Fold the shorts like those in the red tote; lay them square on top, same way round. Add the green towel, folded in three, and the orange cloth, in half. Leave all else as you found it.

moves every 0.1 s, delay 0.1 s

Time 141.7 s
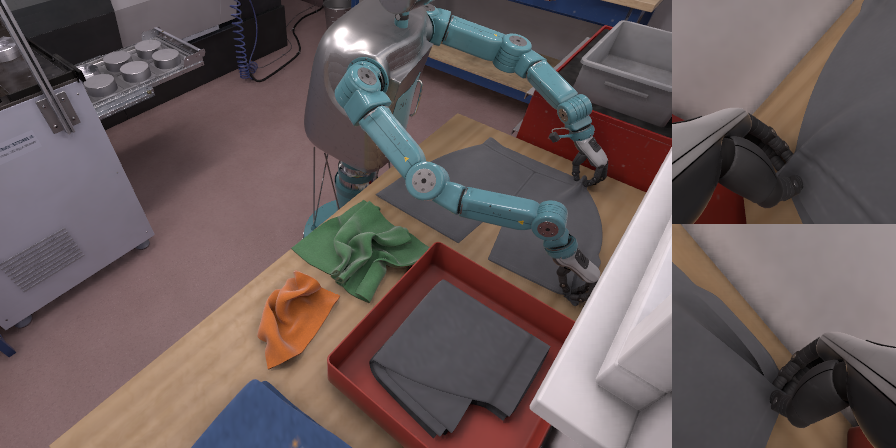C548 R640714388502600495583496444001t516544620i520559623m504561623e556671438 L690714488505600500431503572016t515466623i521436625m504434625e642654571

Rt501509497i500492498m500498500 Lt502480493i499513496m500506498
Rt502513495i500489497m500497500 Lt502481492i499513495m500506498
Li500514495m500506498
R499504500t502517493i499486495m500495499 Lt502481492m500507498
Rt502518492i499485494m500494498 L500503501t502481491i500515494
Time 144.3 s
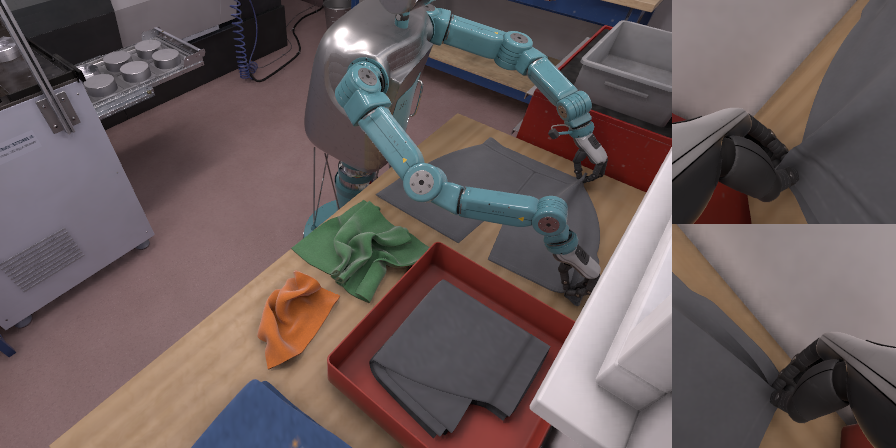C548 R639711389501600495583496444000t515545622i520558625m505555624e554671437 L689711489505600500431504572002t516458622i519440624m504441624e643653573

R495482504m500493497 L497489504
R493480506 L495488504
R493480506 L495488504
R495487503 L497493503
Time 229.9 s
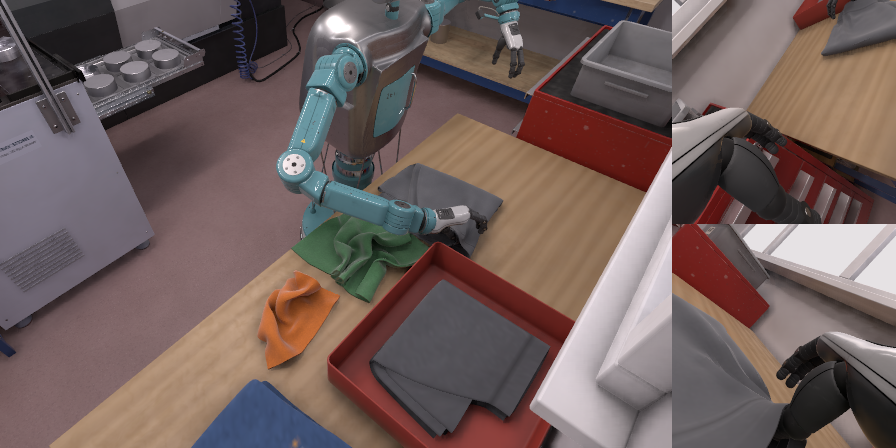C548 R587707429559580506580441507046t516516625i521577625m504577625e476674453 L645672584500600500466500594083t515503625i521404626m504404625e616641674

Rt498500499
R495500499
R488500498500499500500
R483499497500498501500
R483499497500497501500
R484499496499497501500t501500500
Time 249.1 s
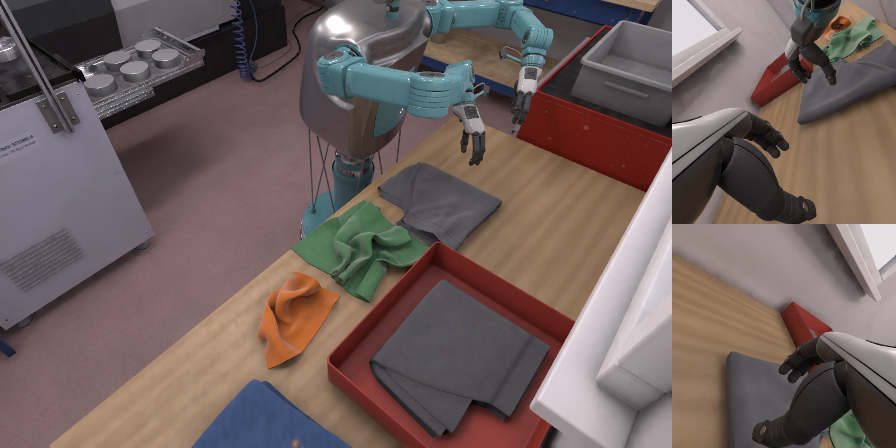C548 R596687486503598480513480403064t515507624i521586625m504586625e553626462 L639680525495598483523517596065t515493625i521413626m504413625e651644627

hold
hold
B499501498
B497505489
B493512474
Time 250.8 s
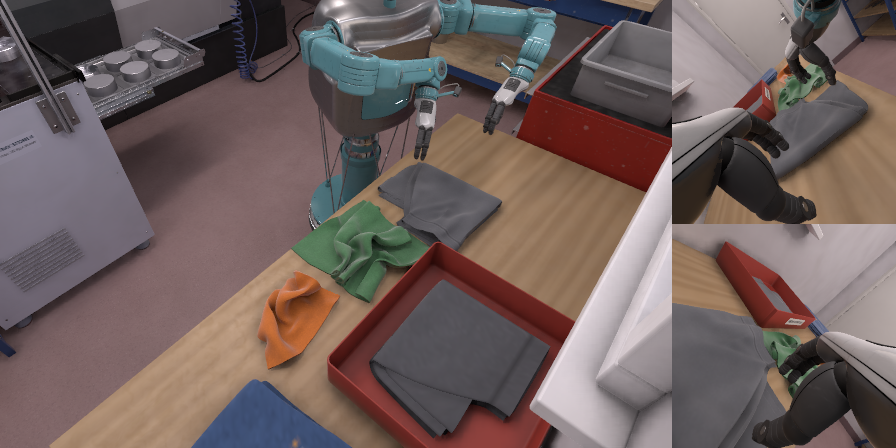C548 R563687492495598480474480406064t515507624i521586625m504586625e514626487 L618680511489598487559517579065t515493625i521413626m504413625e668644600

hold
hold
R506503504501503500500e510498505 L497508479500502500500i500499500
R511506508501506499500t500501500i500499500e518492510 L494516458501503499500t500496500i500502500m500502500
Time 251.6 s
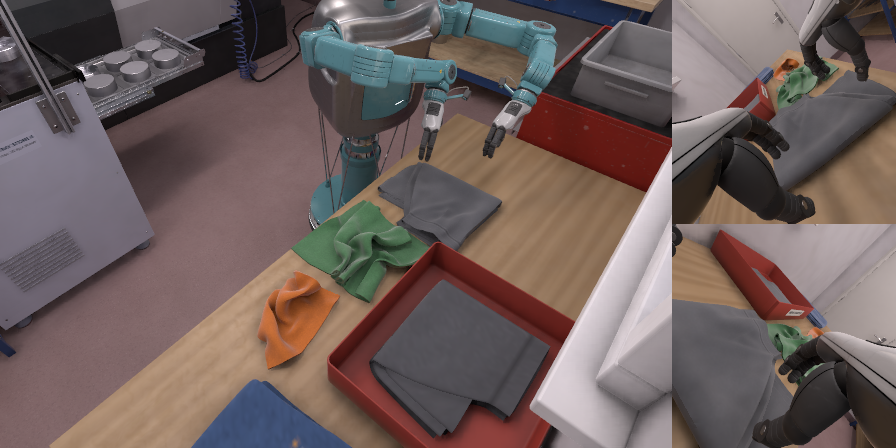C548 R569691496494598483464482408063t515508624i521586625m504586625e522624491 L614688491489599489564516575060t515490625i521415626m504415625e663647582

R510510507502506499500t500505500i500497500e515493512 L495518463500504499500i500499500
R508511506502507499500t500499500i500499500 L495517466500504499500i500498500m500499500
R507512505501507499500t500499500 L496518471500504499500
R506513504501507499500t500499500m500499500e508517501 L497517476500504499500t500499500i500501500
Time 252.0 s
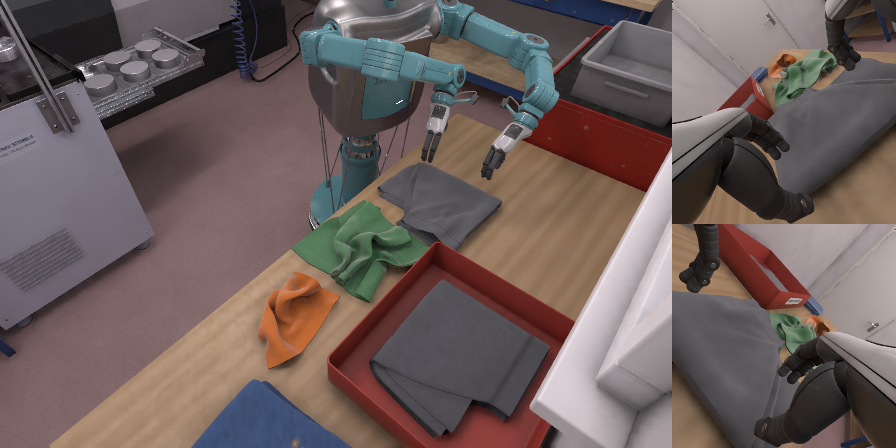C548 R573695498493599486455485412057t515511624i521583625m504584625e529622496 L612695476489599490569514571058t515490625i521416625m504416625e653651567

R505512503502507499500e505519499 L498516483500503499500t500499500m500501500
R503513502502506499500e503520498 L499516488500503499500
R502515502501504499500e501521497 L500516492
R501517501e501525497 L500517495500501500500
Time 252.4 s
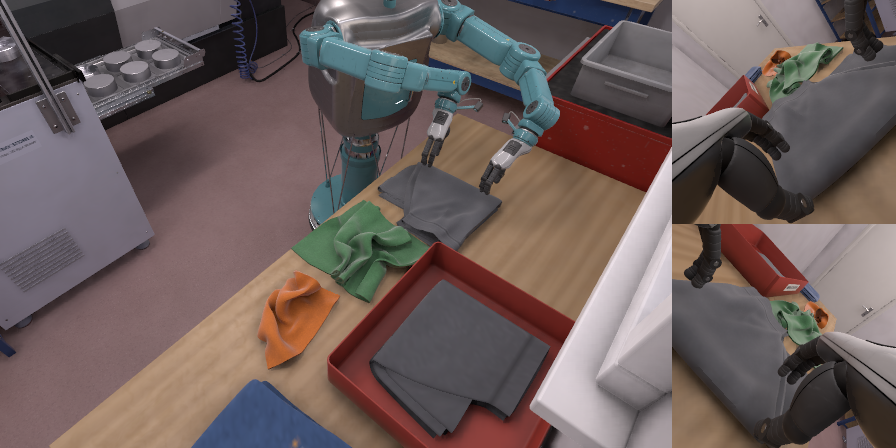C548 R575701500494599489447487416058t515510624i521583625m504583625e532630496 L611702469490599491572513568057t515489625i521417625m504417625e644655558

R501518500e500527497 L500517497
R500518500e499527498 L500516498
R500517501e499523499 L500514498
R500514501e500518500 L501512499
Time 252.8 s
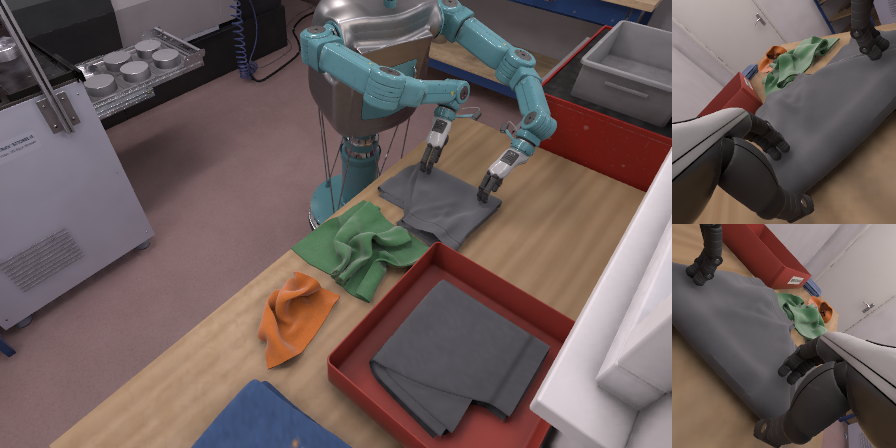C548 R575708500494599489446488417058t515510624i521583625m504583625e532640495 L611709468490599492572513568057t515489625i521417625m504417625e641658557

R500511500e500514500 L500509499
R500508500e499511500 L500507500
R500505500e499508500 L500505500
R500503500e499506500 L500504500
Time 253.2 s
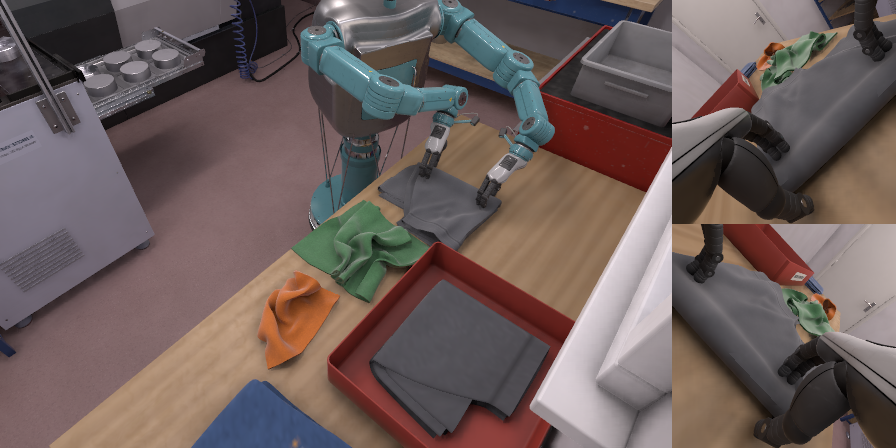C548 R575713500494599489446487416058t515510624i521583625m504583625e532647495 L611712468490599491572514568057t515489625i521417625m504417625e640660556

R500502500
hold
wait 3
L500501499
Ri499500500 Lt500501499
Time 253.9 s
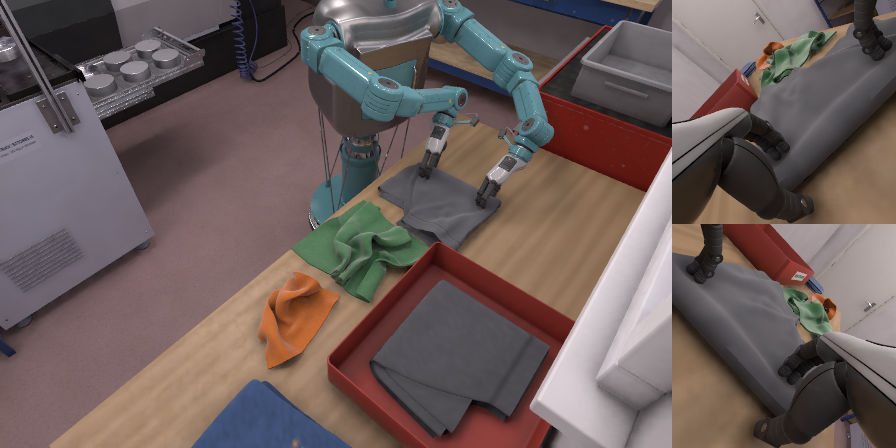C548 R575713500494599489446487416058t515510624i521583625m504583625e531648495 L611713468490599491572514568057t515489625i521417625m504417625e640661556

Rm500499500
Rt499501500 Lm499500501
hold
Lt500500501m499499501
Rt500502500i500498500 L500501499t500497501i500502500m500501500
R499501499t501508500i500494500m500497500 Lt500492500i500505500m500502499
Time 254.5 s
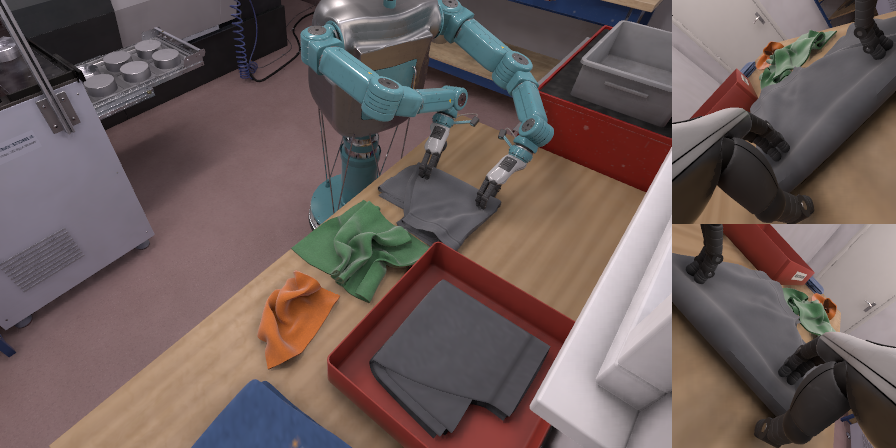C548 R575713500494599489447487416057t515511624i520583625m504583625e531648495 L611713467490599491572514568058t515490624i521417625m504418626e639661556

R499502498499500501500t501516498i500489499m500494499 L499502499t500484499i500509500m501505499
Rt502526495i500483497m500490498 L499502499t501475496i500515498m501508498
Rt501521496i500485498m500491499 L499501499499500501500t501478496i500516498m500510499
R500501500499500500500t500508499i500492499m500493500 Lt500508501i500499500m500501501
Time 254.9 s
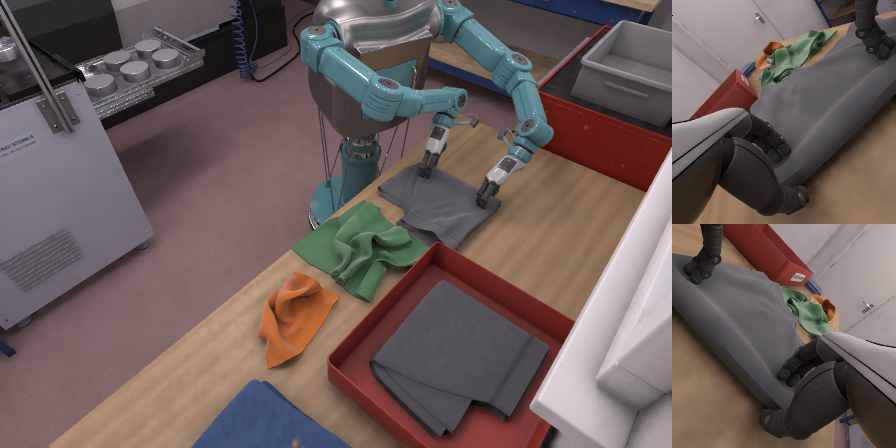C548 R575713499493599488447486417035t516525623i521574624m504577624e532648495 L611713467490599491572514568038t515476623i521424625m504422625e639661556

R500500499499500501500t499496502i500498501 L500501500499500501500t499509502i500497501
R500500499499500501500m500497501 L500501499499500501500t499516502i500494501m500499501
R500501499499500501500t500495501e503496502 L499501499499500501500t500505501i500499501m500503501
R499501498498500501500t500495501i500502501m500500501e503495502 L499501499499500501500t500498500i500501500m500501500
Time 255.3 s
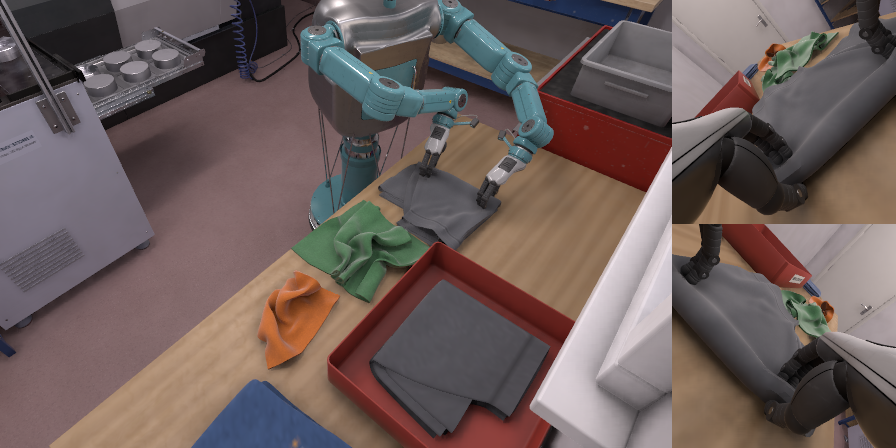C548 R575713499492599487447484417024t516530623i521568624m504571625e532648495 L611713467488599489572516567038t515478624i521427625m504424625e639662556

R499501498498500501500t500495501e503496502 L499502499499500502500t501488498i500507499m500502499
R500501499498500501500t499495501i501503501 L499502499498500502500t502477495i500514497m500505498
R500501499498500501500t499500500i501500500m500499500 L499501499498500502500t503471491i499518495m500509497
R500501499498500501500t500505499i500497499 L500500499498500502500t502477492i499516495m500509498
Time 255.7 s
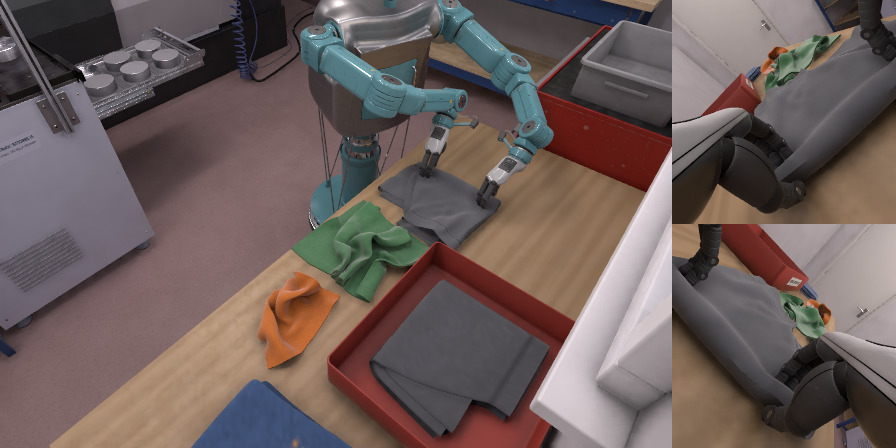C548 R574713499490598484447481417029t515526624i521569625m504571625e533647496 L610713466485598488572519567026t516470623i521431625m504428624e639663556

R499501498498500501500t501513497i500492498m500496499e504497503 L500501499498500502500t501484494i499513496m500507499
R499501498497500502500t502522494i499486497m500493498e505495504 L500502499498500502500t501490496m500505499
R500501499497500502500t503525491i499484495m500491497e506496504 L500502500498500502500t501488496i500513497m500506499
R500501500497500502500t502521492i499485495m500492498e507497505 L500502500498500503500
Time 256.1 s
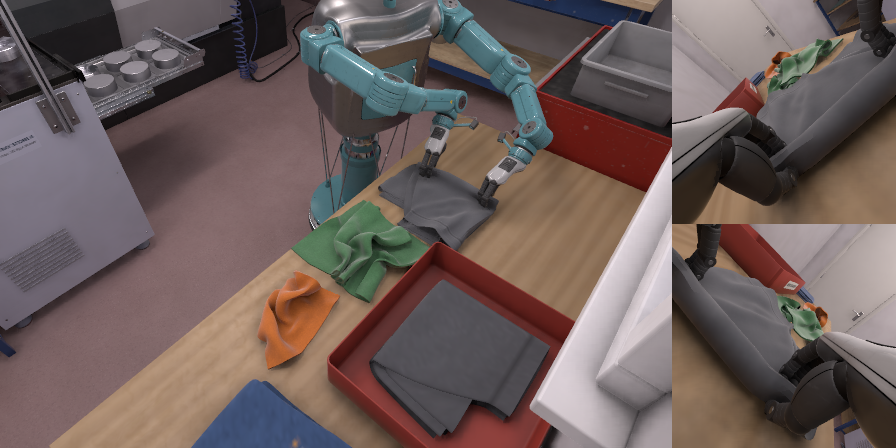C548 R574713498488597480448477418016t516534622i521564624m504567624e535645497 L609713466482597485571523566006t517457619i520438623m504435623e639664557

R500501500497500502500t501518493i500485495m500492498e506497505 L500502499497500503500t501486495i500514496m500507499
R500501500496500502500i500484495e507497506 L500501499497500503500i499515495
R500502500496500503500t501517493m500493498 L500502499497500503500t501485494i499516495m500507498
R500502500496500503500t501518492i499483494m501492497e507497507 L500503499496500504500t501484493i499517494m500508497
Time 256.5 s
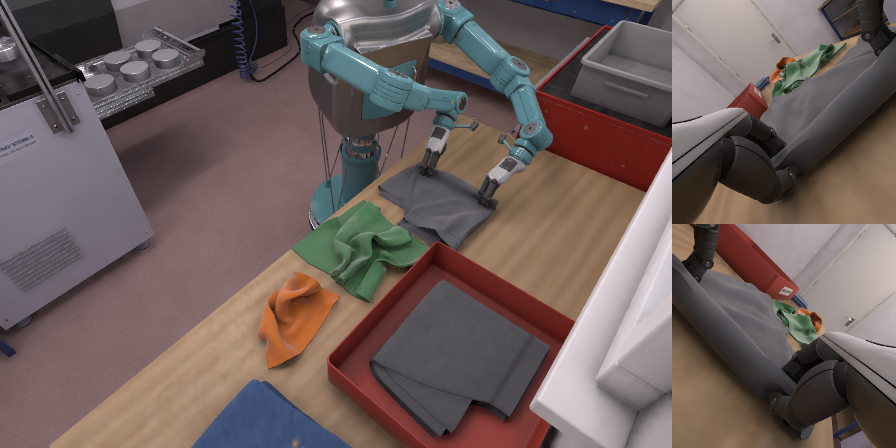C548 R574713498485596475448471419007t518541621i521562624m504563624e538644499 L609713466478596481570529565004t517457620i521438624m504437624e640666559

R500502500497500502500i499482493
Ri500482494 Lt501485494i500516495m501507498
Rt500517493i500483494m500493498 L500502499t501487495i500515495m501506498
Lt501488495i500514495
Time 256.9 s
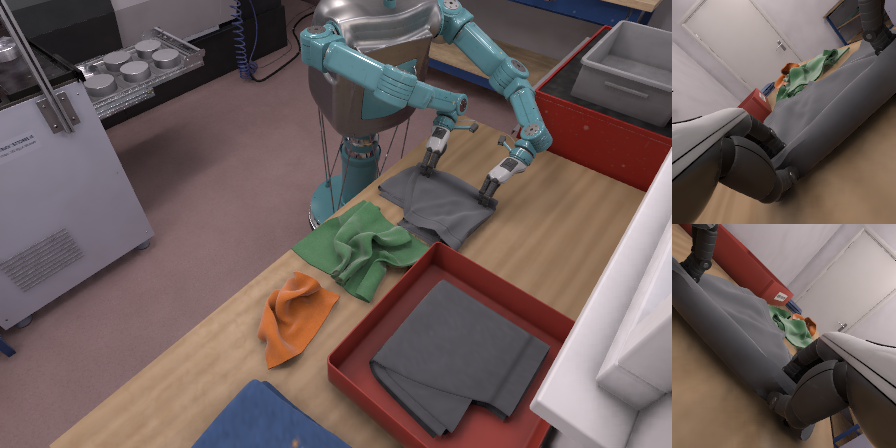C548 R574713497482594471449466421006t518541621i520562624m505562624e540643501 L609713466475594477569534564004t517457621i520438625m504438624e640668560

Rt500519492i499482493m500492497 Lt501483493i499517494m500508497
Ri500481493 Lt501482492i500518493
Rt501520491m500492497 Lt501481492
L500503500500500500500m500508497
Rt500520491m500491497 Li498519493
